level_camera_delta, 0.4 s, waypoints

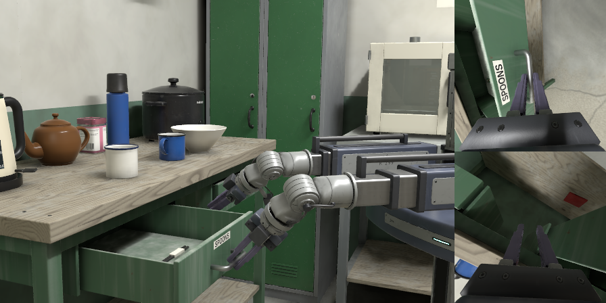R -45 387 1424, -66 61 43, -21 40 -89, 28. L 23 419 1103, -54 75 39, 69 65 -30, 12. Camera 1122, 0 15 99, 100 -1 0

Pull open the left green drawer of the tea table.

R495450485522504517500 L582500464499500499489
